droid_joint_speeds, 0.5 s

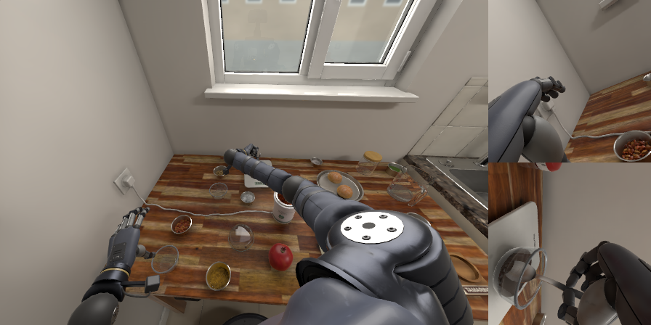R joints 45 32 -42 58 -16 -85 24, 615 -521 117, -37 -76 -54, 90 -44 0, 0, tips 18 35 106, 19 54 108, 6 44 66, -10 42 59, -21 41 53. L joints 0 20 -28 124 2 -37 24, 497 45 173, 54 -37 -76, -73 24 -64, 96, tips 15 23 117, 21 -117 117, 4 -117 118, -13 -118 115, -27 -112 97. Torso joints 823. Base. Head -37 41. Camera 119 -49 682, 60 -45 -66, -60 -80 0

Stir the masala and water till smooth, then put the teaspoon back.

[-0.01, 0.00, 0.00, 0.02, 0.00, -0.02, 0.00, 1.00, 0.000, 0.000, 0.000, 0.000, 0.000, 0.000, -0.002, 0.000, 0.001, 0.000, 0.000, 0.000, 0.000, 0.000, 0.000, 0.00, 0.00, 0.00, 0.00, 0.00, 0.00, 0.00, 0.00, 0.000, 0.000, 0.000, 0.000, 0.000, 0.000, 0.000, 0.000, 0.000, 0.000, 0.000, 0.000, 0.000, 0.000, 0.000, 0.000, 0.000, 0.000, 0.000, 0.00, 0.00]
